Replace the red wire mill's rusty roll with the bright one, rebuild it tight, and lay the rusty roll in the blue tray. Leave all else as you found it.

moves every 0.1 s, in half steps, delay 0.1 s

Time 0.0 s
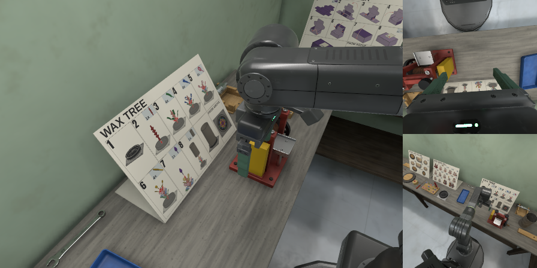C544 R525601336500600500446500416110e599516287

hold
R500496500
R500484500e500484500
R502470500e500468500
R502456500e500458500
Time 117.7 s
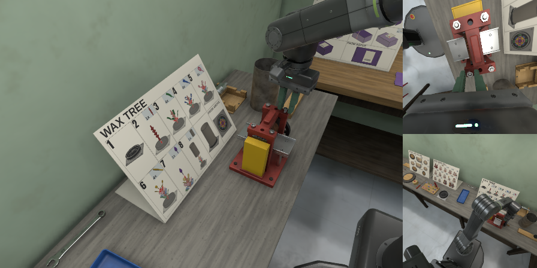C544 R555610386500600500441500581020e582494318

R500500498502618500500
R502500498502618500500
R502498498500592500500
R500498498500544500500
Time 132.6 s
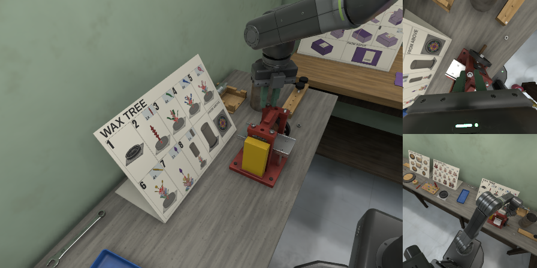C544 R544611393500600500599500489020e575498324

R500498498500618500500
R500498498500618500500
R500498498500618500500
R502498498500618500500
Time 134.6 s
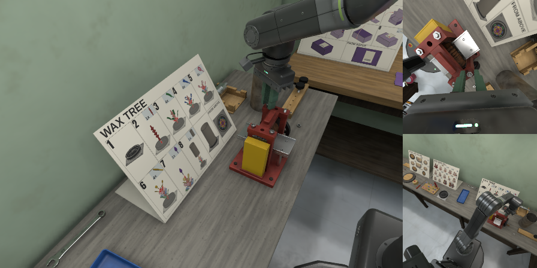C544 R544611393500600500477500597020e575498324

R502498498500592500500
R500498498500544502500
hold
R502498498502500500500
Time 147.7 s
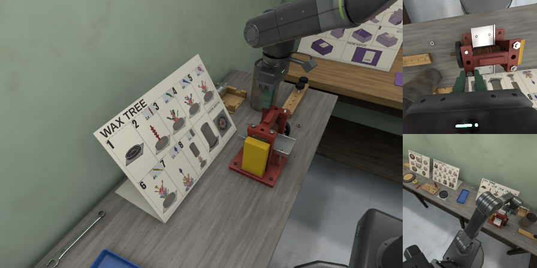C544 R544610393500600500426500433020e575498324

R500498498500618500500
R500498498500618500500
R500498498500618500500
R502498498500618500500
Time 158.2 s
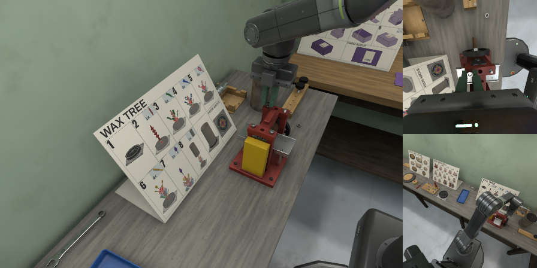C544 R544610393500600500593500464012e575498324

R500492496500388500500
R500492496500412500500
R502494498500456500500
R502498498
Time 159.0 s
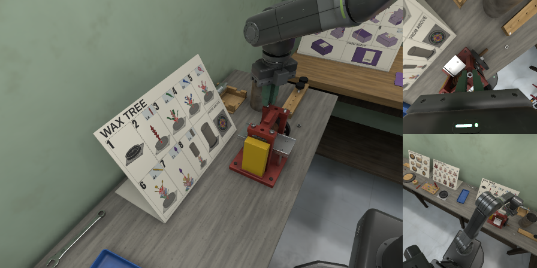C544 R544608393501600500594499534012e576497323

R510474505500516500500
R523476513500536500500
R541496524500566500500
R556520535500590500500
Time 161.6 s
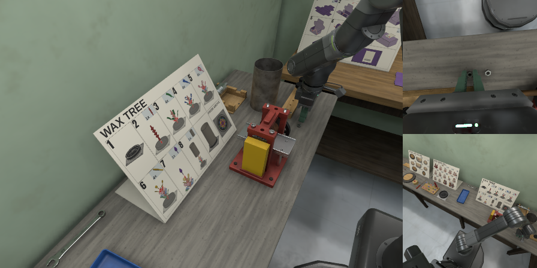C544 R588653423500600500447500415020e586523364

hold
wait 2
R502480496
R500460496500502500500
R496432492500506500500
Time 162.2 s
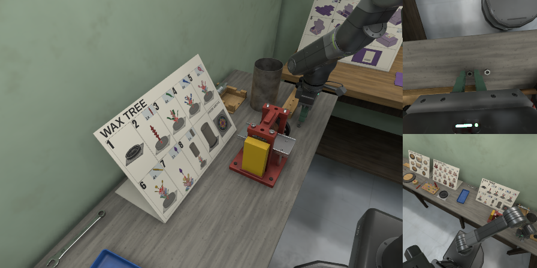C544 R588649423500600500446500416020e586520362

R489414487500512500500
R483404475500522500500
R476408467500532500500
R474422463500536500500
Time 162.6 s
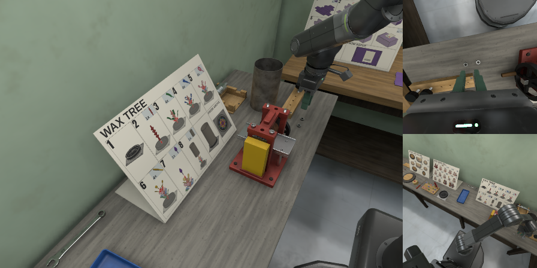C544 R584630419500600500434500425020e587509349

R472438461500536500500
R466442454500544500500
R457440442500556500500
R448440433500566500500
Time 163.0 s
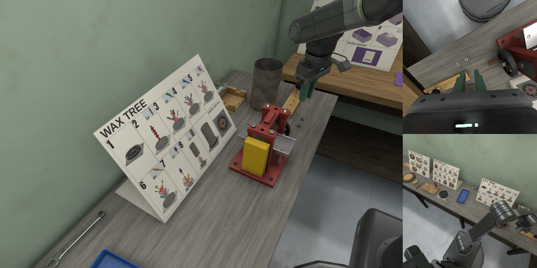C544 R577617409500600501413500451020e586501336

R444446427498572500500
R442454421498578500500
R438460419500582500500
R436468417500584502500
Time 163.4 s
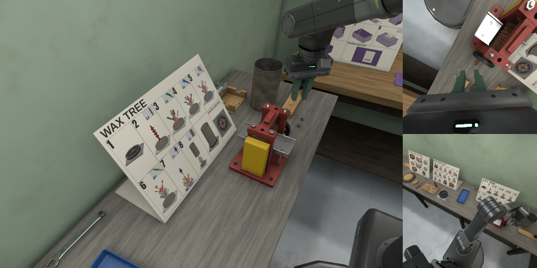C544 R564607393501600500400501506020e585494320

R435476415500584502500
R435484415498584502500
R435490415498584500500
R440502421498580500500
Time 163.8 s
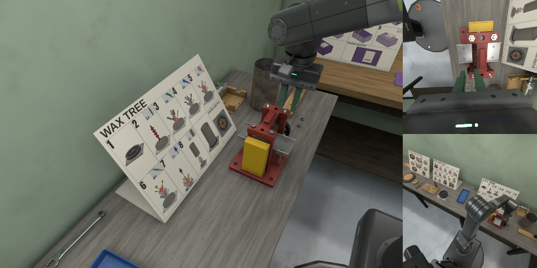C544 R550603375500600500422500563020e585490308

R444512431500572502500
R461524452500550502500
R480530471500528500500
R493530488498512500500
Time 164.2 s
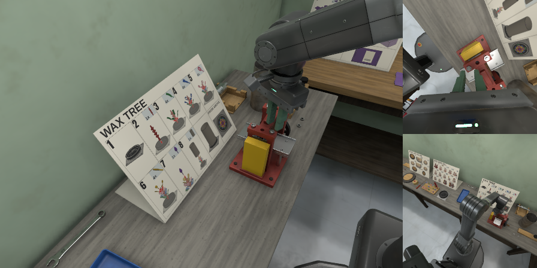C544 R542606364500600500450500587020e584490305

R498526496
R500514500500500502500
hold
hold
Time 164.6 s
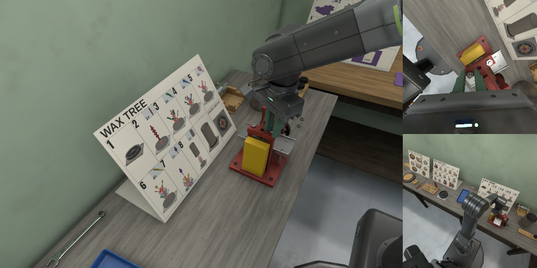C544 R541611364500600500453500588020e581491306

R502500498500500500486
hold
hold
hold
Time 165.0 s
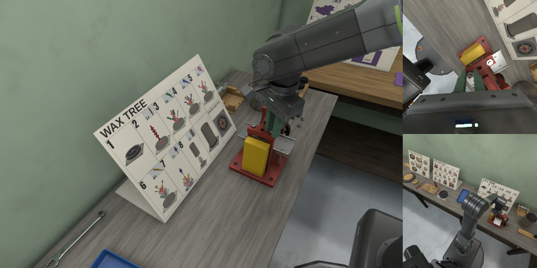C544 R541611364500600500453500588012e581491306

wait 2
R502498498500492500500
R502498498500452500500
R502498498500408500500
R502498498500386500500
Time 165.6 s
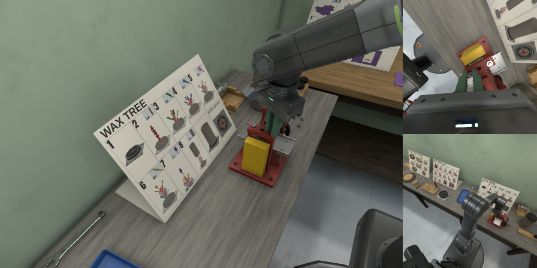C544 R541611364500600500434500575012e581491306

R502498498500384500500
R502498498500384500500
R502498498500384500500
R502498498500384500500
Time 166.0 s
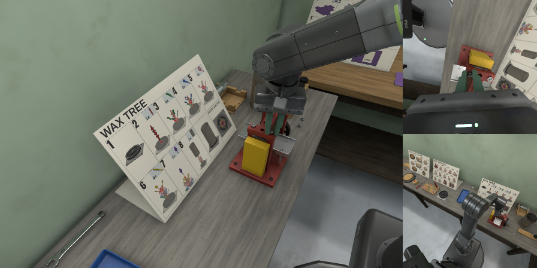C544 R541611364500600500400500498012e581491306

R502498498500382500500
R502498498500382500500
R502498498500384500500
R502498498500384500500
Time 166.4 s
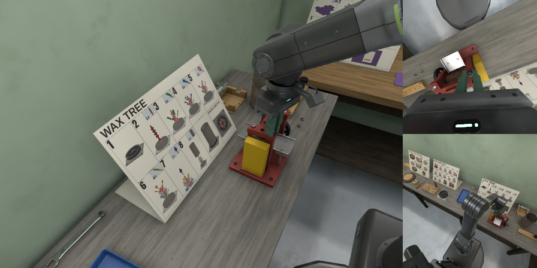C544 R541611364500600500437499423012e581491307

R502498498502382500500
R502498498502382500500
R500498498500384500500
R502498498500384500500
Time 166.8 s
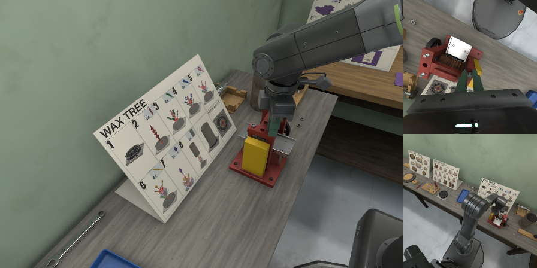C544 R541611364500600500518500402012e581491307

R502498498500384500500
R502498498500384500500
R502498498500382500500
R502498498500382500500
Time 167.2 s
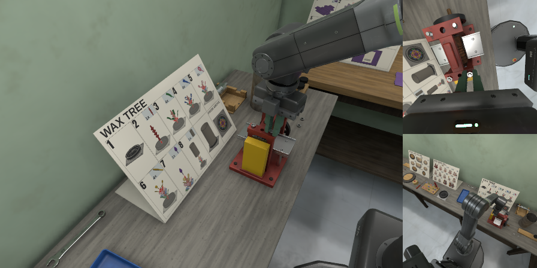C544 R541611364500600500586500450012e581491307

R502498496500384500500
R502498496500384500500
R502498496500390500500
R502498498500430500500
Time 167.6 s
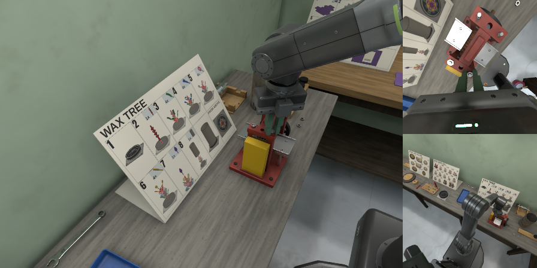C544 R541611364500600500597500523012e581491306

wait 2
R502500498500500500500
hold
R502500496500500500510
R502500496500500500508
hold
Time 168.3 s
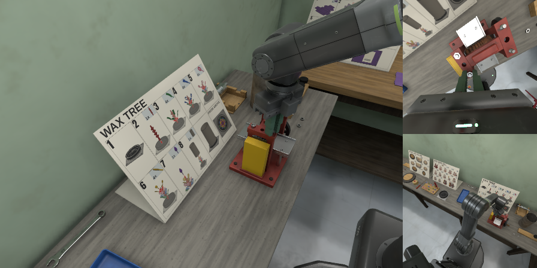C544 R541611364500600500586500552012e581491306

hold
hold
R500498500
R500498500500508500500
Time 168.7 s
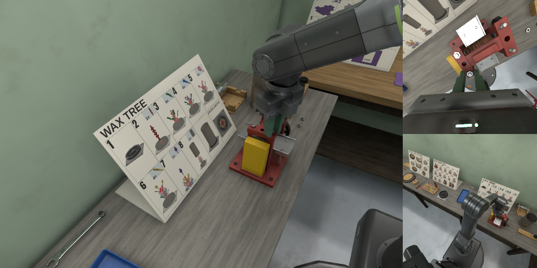C544 R542611364500600500586500552020e581491306

R500498500500550500500
R500498498500592500500
R502500498500612500500
R502500498500618500500
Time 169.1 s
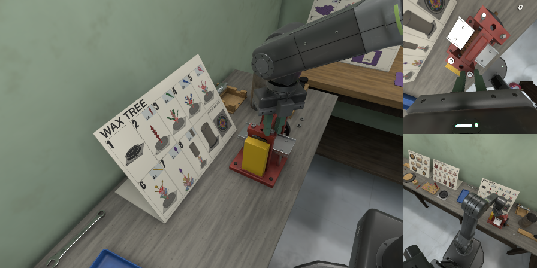C544 R541611364500600500600500509020e581491306

R500498500500618500500
R500498500500618500500
R502500500500618500500
R502500498500618500500
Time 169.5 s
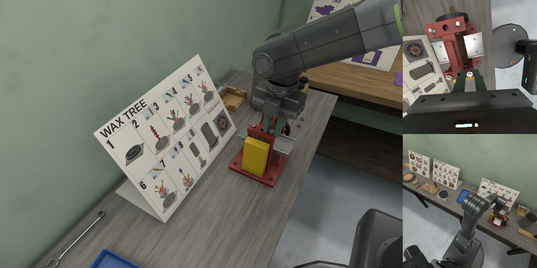C544 R541611364500600500562500422020e581491307

R500498498500618500500
R500498498500618500500
R500500500500616500500
R502500500500616500500
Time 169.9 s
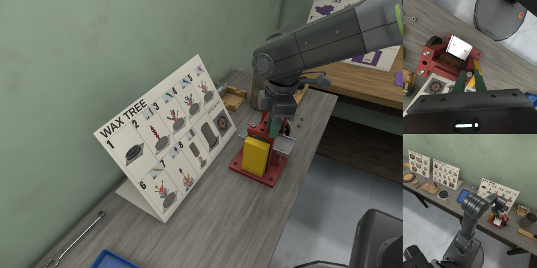C544 R541611364500600500481500402020e581491306

R502498498500618500500
R502498498500618500500
R500500498500618500500
R500500498500618500500
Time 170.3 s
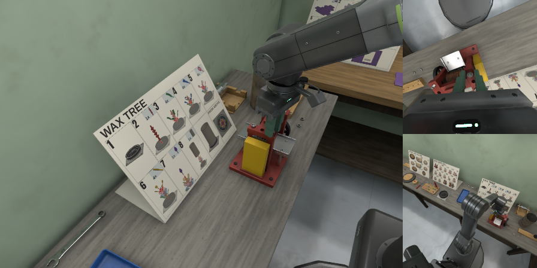C544 R541611364500600500412500452020e581491306

R500500498500618500500
R502498500500618500500
R502498500500616500500
R500498498500616500500
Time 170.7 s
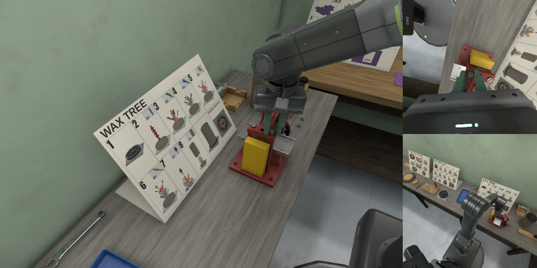C544 R542611364500600500407500536020e581491306

R500500498500618502500
R500500500500618502500
R502500500500618500500
R502498498500610500500
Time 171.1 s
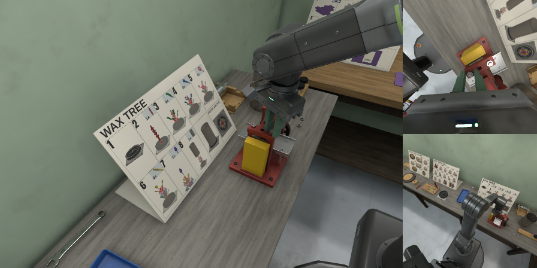C544 R541611364500600500468500595020e581491307

R500498498500570500500
hold
hold
hold
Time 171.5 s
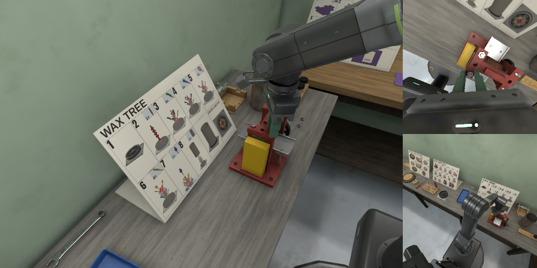C544 R541611364500600500498500600020e581491306

R502500498500500500486
hold
hold
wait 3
R500498498500474500500
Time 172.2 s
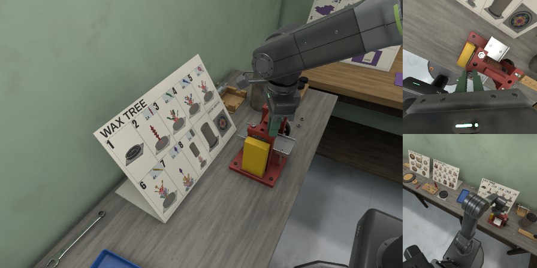C544 R541611364500600500498500600012e581491307

R500498498500428500500
R500498498500394500500
R500498498500384500500
R500498498500382500500
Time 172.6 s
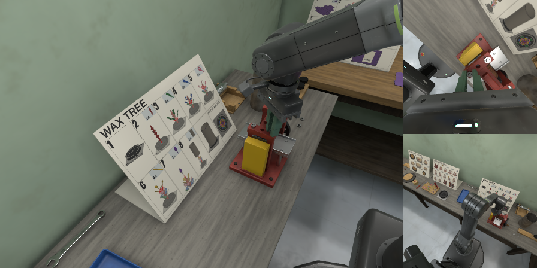C544 R541611364500600500445500584012e581491307

R500498496500382500500
R500498496500382500500
R502498496500382500500
R502498496500382500500
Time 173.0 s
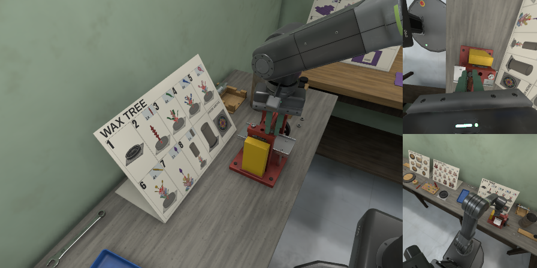C544 R541611364500600500401500512012e581491306

R502498496498384500500
R502498496498384500500
R502498496500382500500
R502498496500382500500
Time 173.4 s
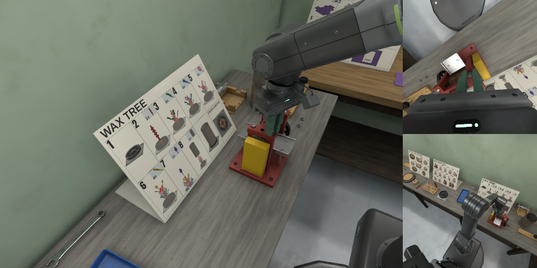C544 R541611364500600500420500440012e581491306

R502498496500382500500
R502498496500382500500
R502498498500382500500
R502498498500384498500
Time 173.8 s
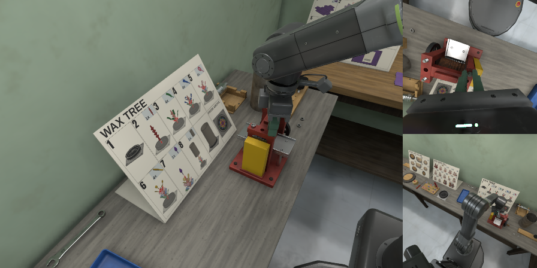C544 R541611364500600500506500400012e581491306

R502498498500384498500
R502498498500382500500
R502498498500382500500
R502498498500382500500
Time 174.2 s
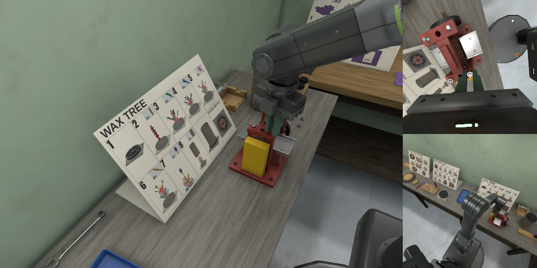C544 R541611364500600500573500432012e581491306

R502498498500382500500
R502498498500382500500
R502498498500382500500
R502498498500408500500
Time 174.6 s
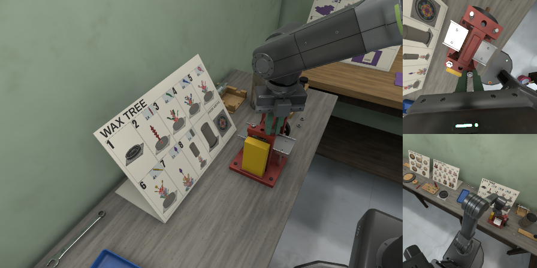C544 R541611364500600500599500512012e581491306

R502498498500456500500
R502498498500488500500
hold
hold
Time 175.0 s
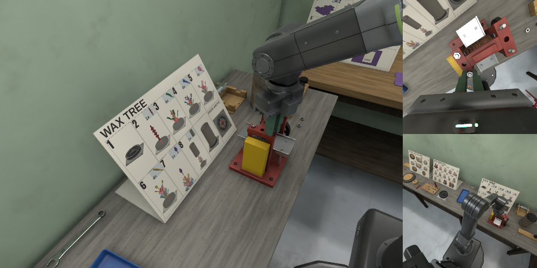C544 R541611364500600500585500552012e581491306

R500498498500502500510
R500498498500502500508
R502498498500500500500
hold
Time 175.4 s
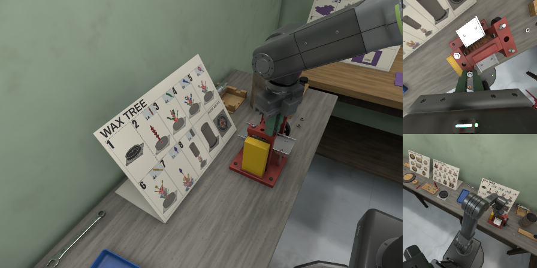C544 R541611364500600500586500551016e581491306

hold
hold
R500500498500526500500
R500500498500572500500
R500500500500606500500
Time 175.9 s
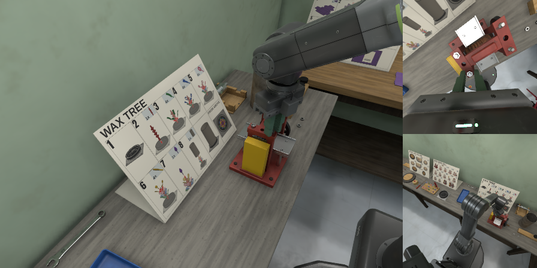C544 R541611364500600500592500539020e581491306

R500498500500616500500
R500498498500618500500
R502500498500618500500
R502500498500618500500
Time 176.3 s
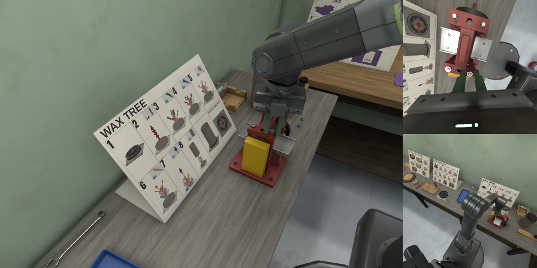C544 R541610364500600500594500466020e581491306

R502500500500618500500
R500498500500616500500
R500498498500616500500
R500498498500618500500
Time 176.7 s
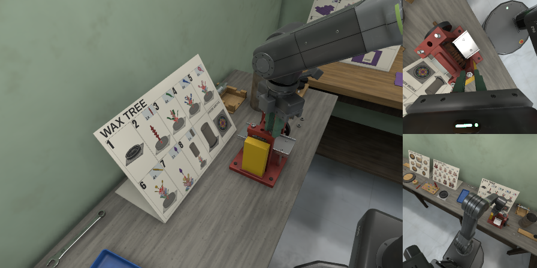C544 R541610364500600500524500403020e581491306

R502500498500618500500
R502500500500618500500
R500500500500618500500
R500498498500618500500
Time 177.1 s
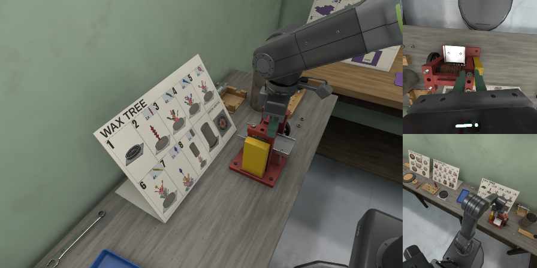C544 R542611364500600500441500419020e581491306

R500498498500618500500
R502498498500618500500
R502500500500618500500
R502500500500616500500
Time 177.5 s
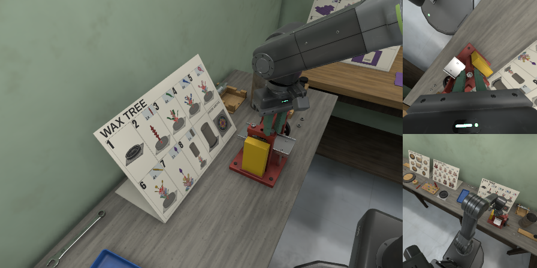C544 R541610364500600500400500494020e581491306

R500500498500616500500
R500498498500618500500
R500498498500618500500
R500500500500618502500
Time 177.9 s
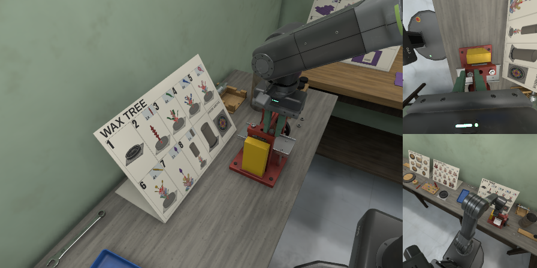C544 R541611364500600500423500564020e581491306

R502500500500618502500
R502498498500592500500
R502498498500544500500
R500500498500512500500
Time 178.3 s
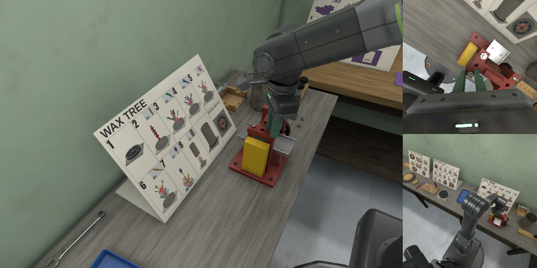C544 R541610364500600500497500600020e581491306

hold
hold
R500498500502498500486
hold
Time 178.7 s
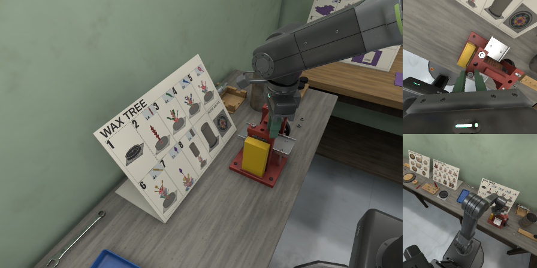C544 R541611364500600500499500600020e581491306

R502498498500500500500
hold
hold
hold
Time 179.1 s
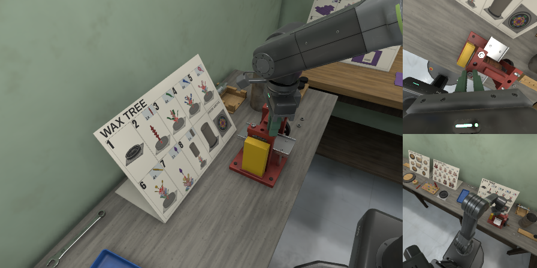C544 R541610364500600500498500600012e581491306

R502500498500474500500
R502500498500428500500
R502500498500394500500
R500500498500384500500
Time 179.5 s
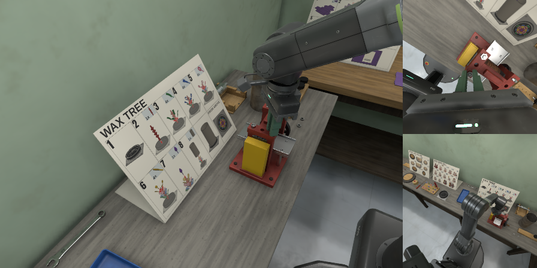C544 R541610364500600500474500597012e581491306

R500500498500382498500
R502500498500382498500
R502500498500382500500
R502500498500384500500
